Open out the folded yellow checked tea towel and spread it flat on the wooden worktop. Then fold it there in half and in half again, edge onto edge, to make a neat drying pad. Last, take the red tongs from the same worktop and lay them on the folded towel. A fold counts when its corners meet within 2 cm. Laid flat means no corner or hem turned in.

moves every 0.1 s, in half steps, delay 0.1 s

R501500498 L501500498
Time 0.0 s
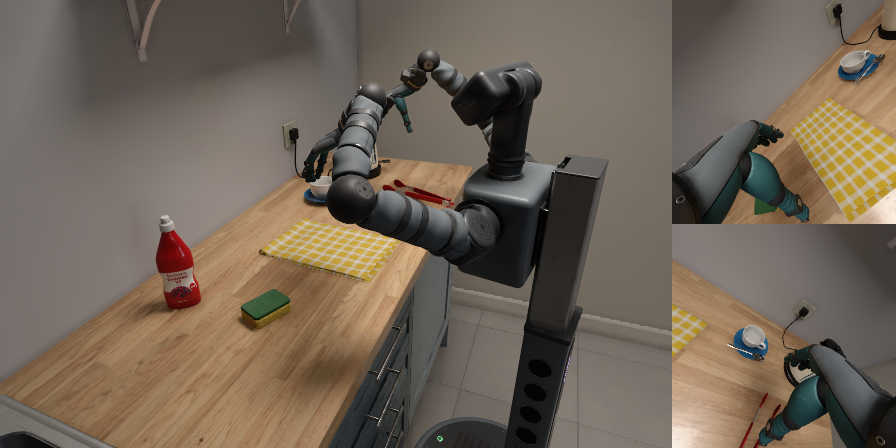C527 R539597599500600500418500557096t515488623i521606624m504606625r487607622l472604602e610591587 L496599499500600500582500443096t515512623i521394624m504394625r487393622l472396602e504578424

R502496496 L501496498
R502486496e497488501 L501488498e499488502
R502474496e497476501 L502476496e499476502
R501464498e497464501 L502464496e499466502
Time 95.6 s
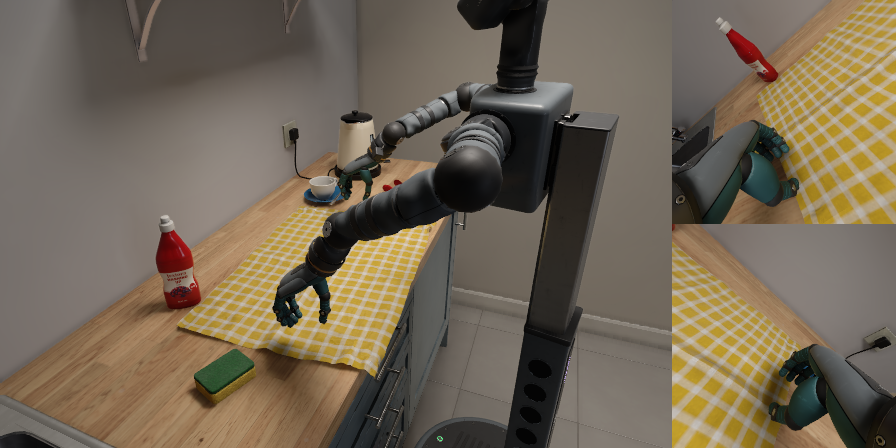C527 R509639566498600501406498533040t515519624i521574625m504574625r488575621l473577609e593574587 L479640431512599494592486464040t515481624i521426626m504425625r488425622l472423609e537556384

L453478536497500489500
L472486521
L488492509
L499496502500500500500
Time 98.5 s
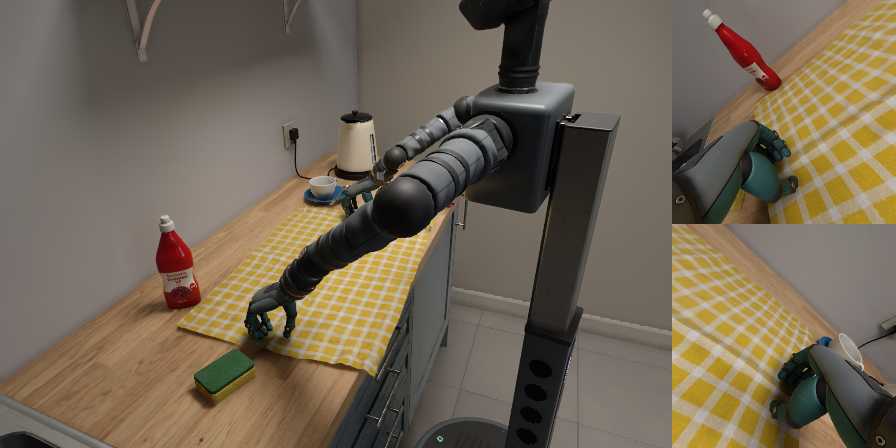C527 R510657567498600501406498535030t514522624i521567625m504567625r488567621l472567609e591583585 L462657440498600500594502465026t514476625i521436626m504434625r488434622l473432609e521567391

Rt501504500i500496500m500496500r500496500l500495500 Lt501494500i500506500m500505500r500505500l500505500
Rt501504500m500496500r500496500l500495500 Lt500494500i500506500m500505500r500505500l500505500
Rt500504500i500496500m500496500r500496500l500495500 Lt500494500i500506500m500506500r500505500l500505500
Rt500504500i500496500m500495500r500496500l500495500 Lt500494500i500506500m500506500r500505500l500505500
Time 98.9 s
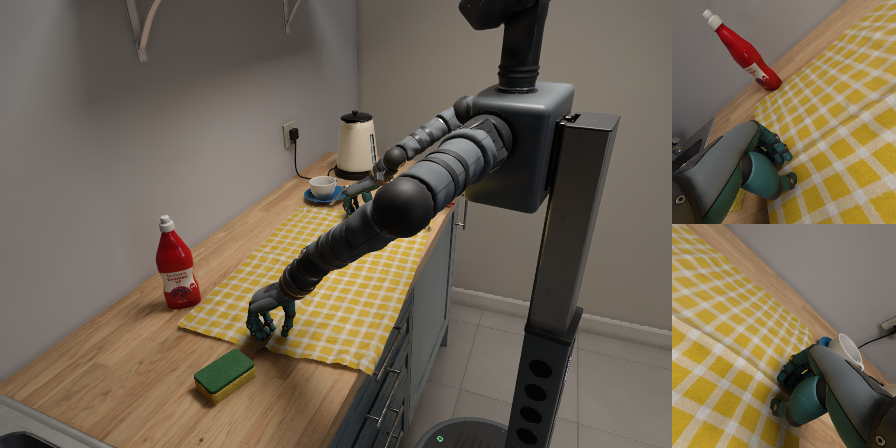C527 R510657567498600501406498535023t515525624i521564625m504563625r488563621l472562609e591583585 L462657440497600501594503465016t515472625i521442626m504440626r488439622l472438609e521567391

Rt500505500i500496500m500495500r500496500l500495500 Lt501494500i500507500m500506500r500505500l500505500
R504506502t500505500i500496500m500495500r500496500l500495500 Lt501494500i500507499m500506500r500505500l500505500
Rt500505500i500496500m500495500r500496500l500495500 Lt501493499i500507498m500506499r500506500l500505500
Rt500505500i500496500m500495500r500496500l500495500 Lt500493500m500506500r500506500l500505500
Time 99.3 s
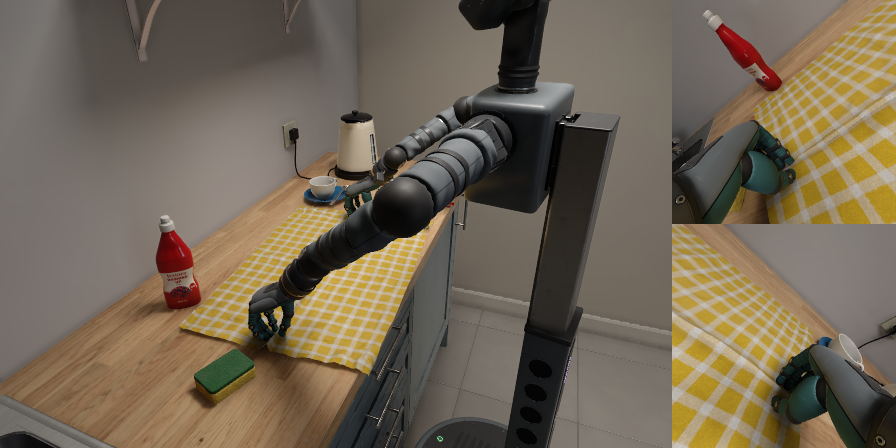C527 R510657567498600501406498535014t515529624i521559625m504557625r488558621l472555609e591583585 L462657440497600501594503465003t515466625i521450626m504447626r488446622l472444609e521567391

Rt500505500i500496500m500495500r500496500l500495500 Lt500493500m500505500r500506500l500505500
Rt500505500i500496500m500495500r500495500l501496500 L501504498t501492498i499504499m500501499l500505500
Rt500505500i500495500m500495500r500495500 Lt502480493i499512496m501505497
Rt500505500i500495500m500494500r500495500 L501504498t504470486i498517492m501509495
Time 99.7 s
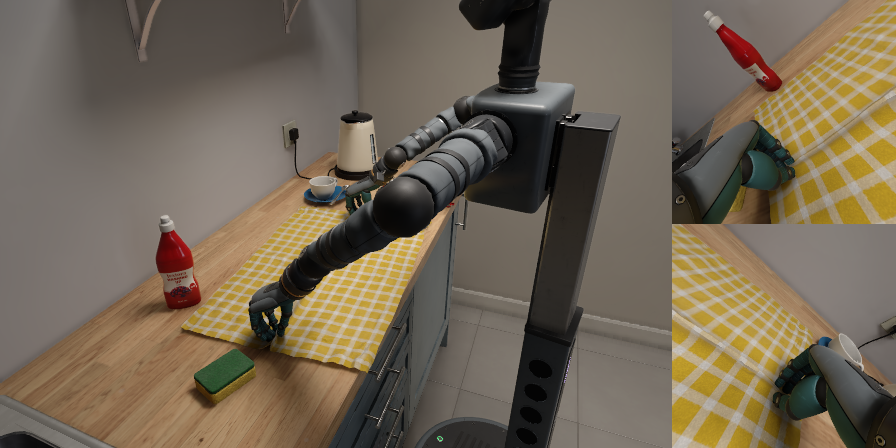C527 R510657567498600501406498535003t515534624i521554625m504551626r488553622l472550609e591583585 L462656440497600501594503465000t515464625i521450625m504450626r487452622l472450609e521567391

Rt500506500i500495500r500495500 Lt504468486i497518492
R504506500t501502500i500495499
R504506500t502514496i500493498m501495498 Lr500501500
R504506500500502500500t503525491i499488495m501492496
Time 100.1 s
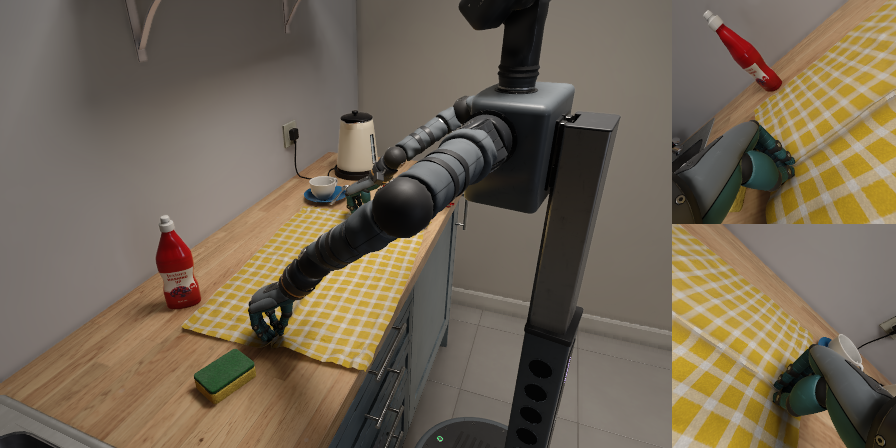C527 R510657567498600501406498535000t514534625i521550625m504549627r488547622l473549609e591583585 L462657440497600501594503465000t515463625i522452625m504452625r488453622l472451609e521567391

Rt504533485i498484492m501490494 L504504497
Rt504532486i498484493
hold
hold
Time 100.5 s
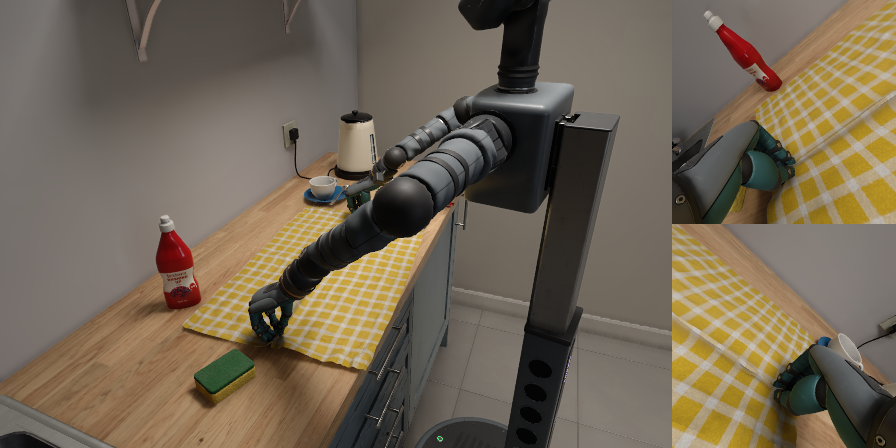C527 R510657567498600501407497536000t515539624i522550626m502547625r488547621l473549609e591583585 L462657440497600501594503465000t515463625i523452625m504452625r488453622l472451609e521567391

hold
R504506500500500500500 L503506499
hold
hold
L503504499
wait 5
L504506497
hold
hold
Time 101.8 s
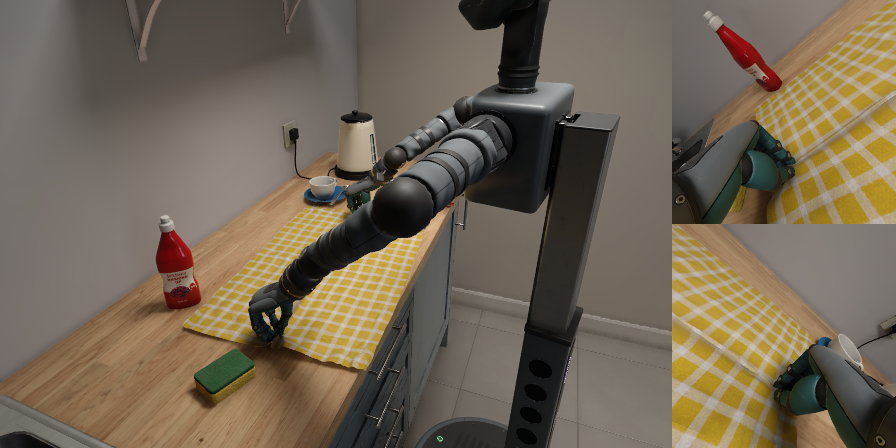C527 R510657567497600501407497535000t515539624i521549625m502547625r488547621l473549609e591584585 L462657440497600501594503465000t515462625i523452625m504452625r488453622l472451609e521567391

R506498501 L503498499
R506488501 L504488497
R504468500 L502468496
R504450500 L504448497
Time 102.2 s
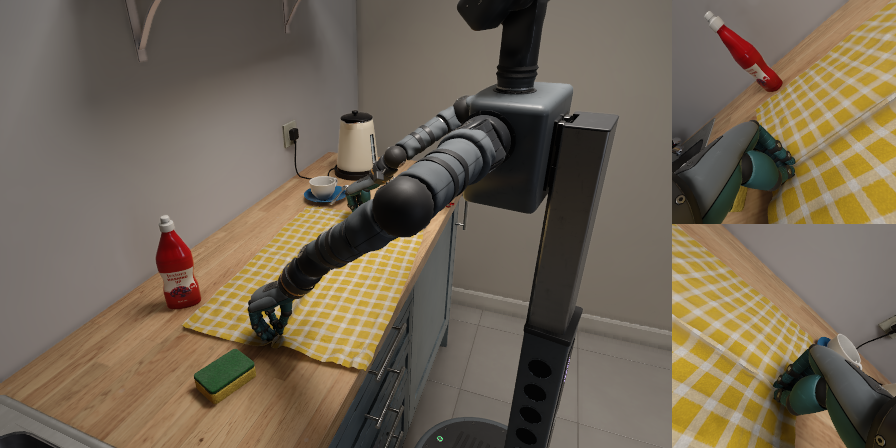C527 R510655567498600501407498536000t515539624i521550625m502547625r488547621l473549609e592583585 L462655439497600501594503465000t515462625i523451625m504452625r488453622l472451609e521567391

R506442501 L504442497
R504446500 L504446500
R504460500 L504460502
R502476501 L502476501
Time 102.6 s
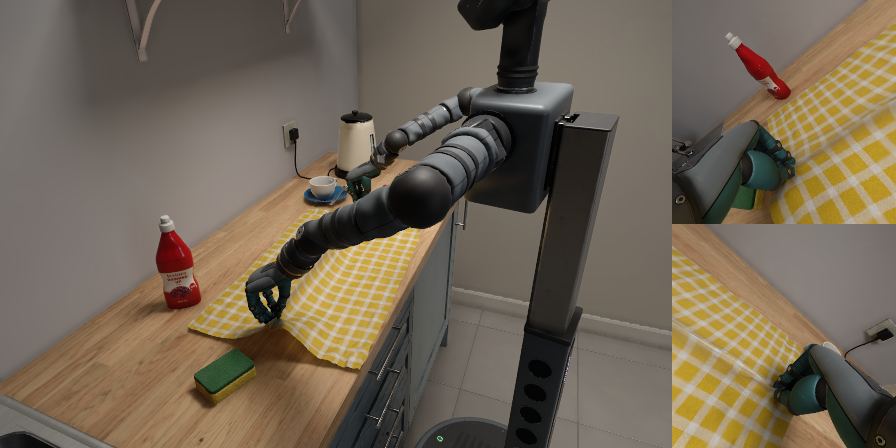C527 R511644567497600501407497536000t515539624i521550625m502547625r488547621l473549609e594578587 L462643439497600501594503465000t515462625i523451625m504452625r488453622l472451609e526562388

R502490501 L500488500
hold
hold
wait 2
R504486500501500503500 L503486499501500503500
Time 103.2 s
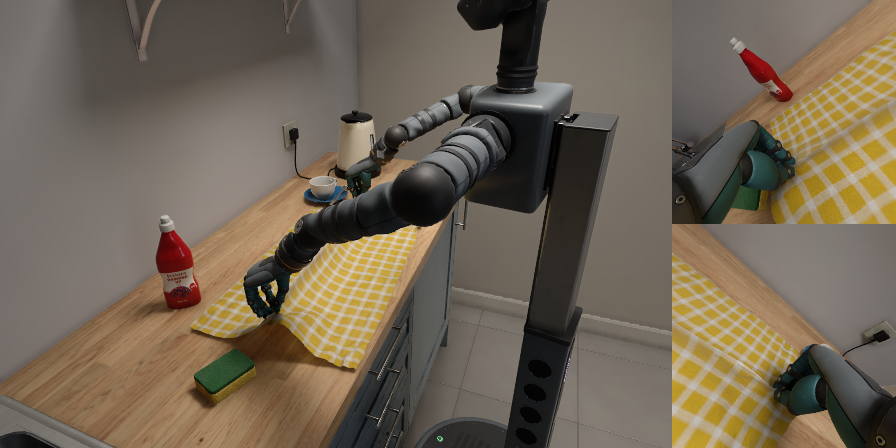C527 R511642567498600501407497536000t515539624i521550625m502547625r488547621l473549609e594576587 L462641439497600500594503465000t515462625i523451625m504452625r488453622l472451609e527561388

R504468500503500506500e507486504 L503468499503500506500
R507440499505500512500e513476505 L503440499505502512500
R510418499506502515500e521468507 L504418497506502515500e540478485
R509402496507502517500e525466509 L504400497507502517500
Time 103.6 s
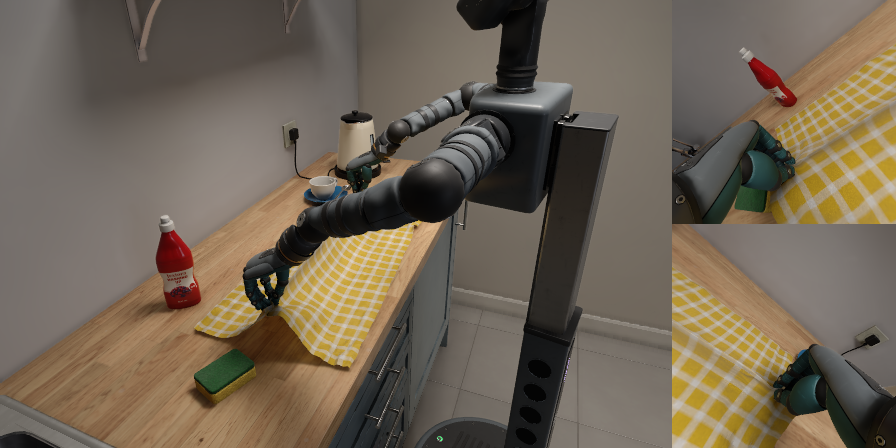C527 R511635567493600503407492536000t515539624i521550625m502547625r488547621l473549609e596573588 L462634439492600503593508465000t515462625i523451625m504452625r488453622l472451609e531558386

R509394496507502520500 L501394498507502520500
R502392501508502523500 L493392501509502521500
R493398508508500523500e518468501 L483398507511504522500
R471418521509496525500e506478501 L461418522512508525500
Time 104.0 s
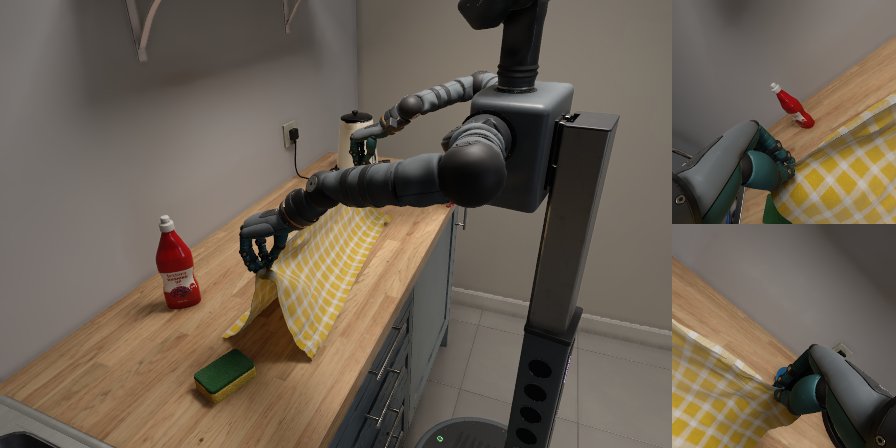C527 R511612567478597509410476536000t515539624i521550625m502546625r488547621l473549609e602566590 L461612439478597509590523464000t515462625i523451625m504452625r488453622l472451609e542552383

R451442532510492528500e500496500 L438442535513512527500e463522505
R443470538509490525500 L432468538511514526500
R450490534509490521500 L442488535511514522500
R466496525506492515500 L463496523506510515500
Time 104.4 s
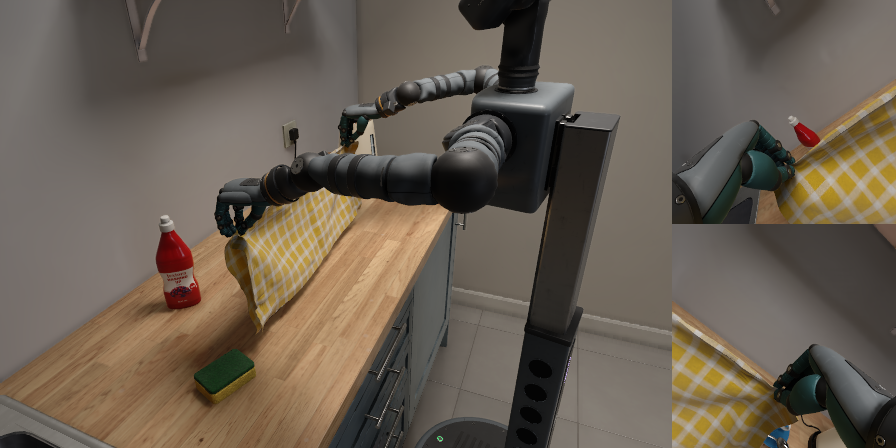C527 R499598574458590514415455528000t515539624i521550625m502546625r488547621l473549609e602565590 L446598447460589521580545459000t515462625i523451625m504452625r488453622l472452609e535557385

R482502516 L479500514
R493510508 L490506506500500500500
R498518504499500497500 L496516503499500497500
R508526498498500495500 L508524498497500494500
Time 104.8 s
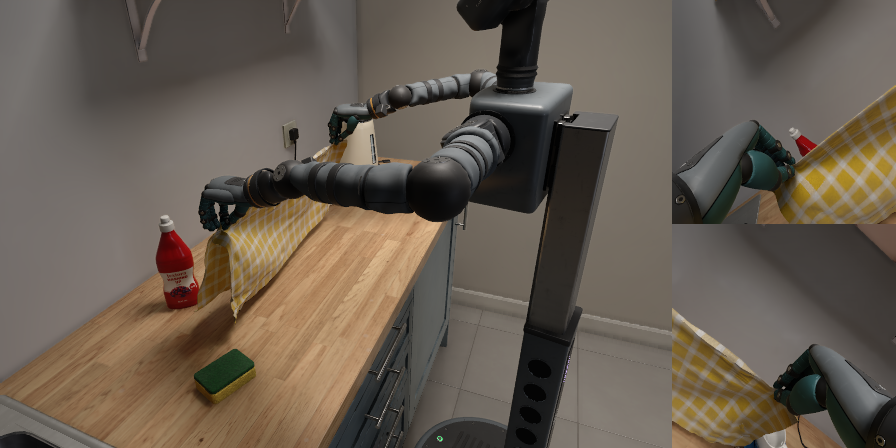C527 R495598577454587514416451525000t515539624i521550625m502546625r488547621l473549609e601566590 L441598450458587524577548458000t515462625i523451625m504452625r488453622l472452609e531559386

R522532494498500492500 L520530493495500493500
R535538490496500491500 L534536487495500493500
R545542484496500491500 L548542483496500491500
R555550478496500486500e521506502 L555548478493500487500
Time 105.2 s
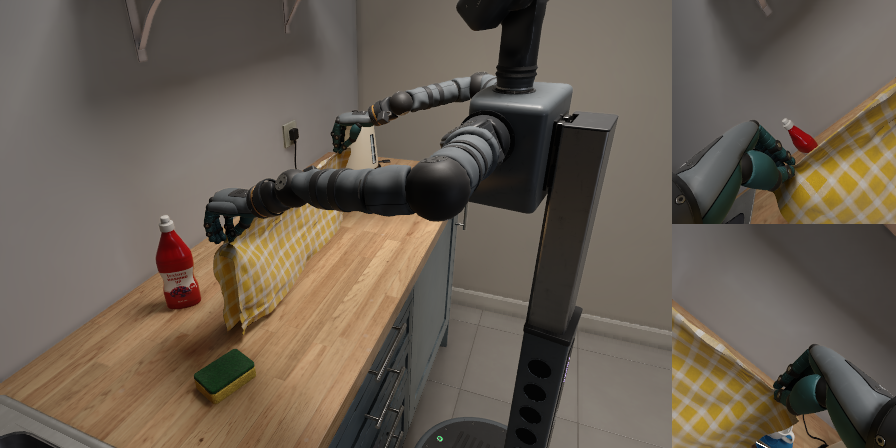C527 R498605575459590512414457526000t515539624i521550625m502546625r488547621l473549609e602568590 L444606448462590521579543456000t515462625i523451625m504452625r488453622l472452609e532558385

R563558475494500481500e518500501 L561556476491500484500
R567564473494500478500e522510501 L567566473489500483500
R573568471494500478500e525518500 L573570471488500480500
R575572470491496479500e530518498 L575572470488500480500
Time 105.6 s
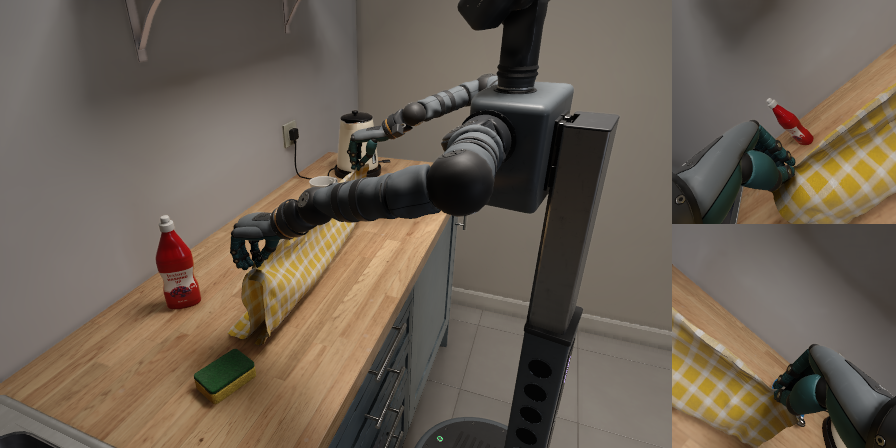C527 R511618570470595509409469528000t515539624i521550625m502547625r488547621l473549609e608570590 L458618443473595515583531454000t515462625i523451625m504452625r488453622l472452609e538556383

R574574472490492481500e530512498 L575574470488502480500
R573578474488488480500e535512498 L573576471490504481500
R568576475485486481500 L570578472488504480500i496517492
R563572475484484480500 L562572474487504482500
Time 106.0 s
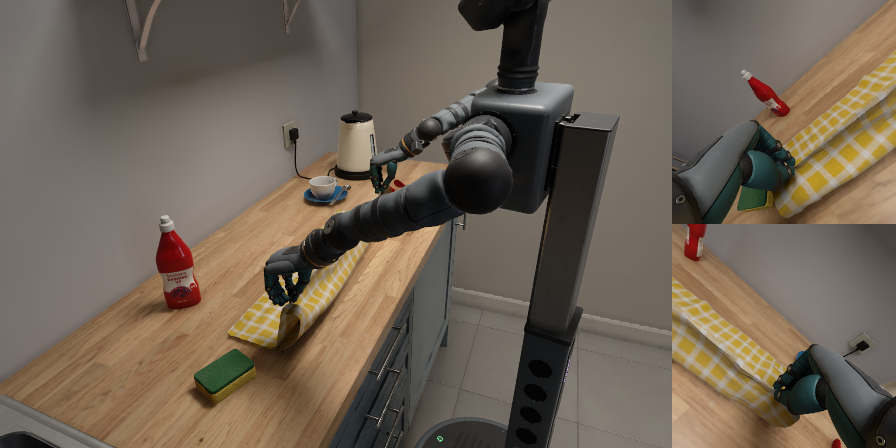C527 R528635563485599501404485524000t515539624i521550625m502547625r488547621l473549609e615574590 L474635436488599507586515451000t515462625i523451625m504452625r488453622l472452609e543555382

R559566480484484482500 L556566476489504483500
R550554484490486490500 L550554479494504490500
R542546486493490496500 L542544482497504496500
R533534489496492500500 L533532486498504499500
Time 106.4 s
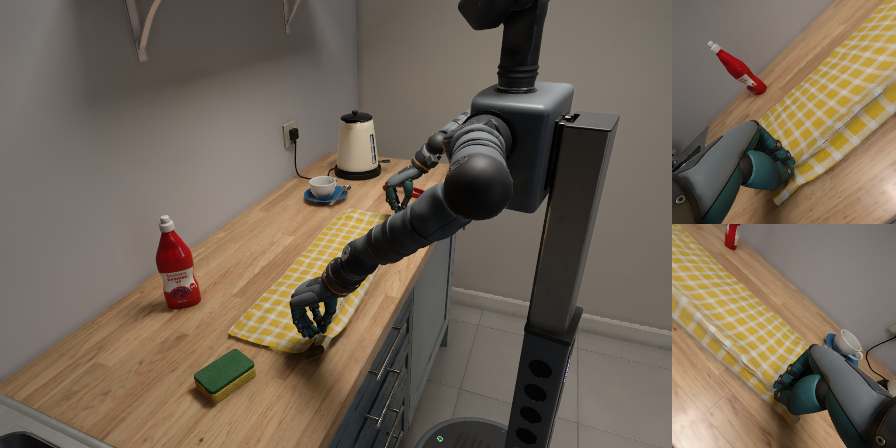C527 R541649558498599489401499514000t514539624i521550625m502547625r488547621l473549609e621576589 L487649431499600501585501448000t515462625i522451625m504452625r488453622l472452609e543558382

R524522493497492501500 L524524490498504499500
R513512498 L513512493
hold
L501500498500500500500
